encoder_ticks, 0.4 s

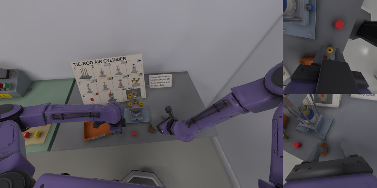R joints 119 15 24 128 -16 43 124, 434 -58 55, 52 45 -73, 66 -76 0, 65. L joints 72 54 81 126 -84 -93 24, 362 156 39, 0 0 -100, -98 -19 0, 38. Torso joints 824. Base. Head 6 51. Camera 125 8 684, 62 6 -78, 10 -99 0
3404,2216,2321,3507,1861,2541,3463,65,2873,2664,2974,3484,1093,985,2324,38,824,0,0,2048,2115,2634

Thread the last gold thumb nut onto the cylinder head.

3404,2216,2321,3507,1860,2541,3463,65,2862,2658,2967,3474,1074,1000,2317,38,824,0,0,2048,2115,2634
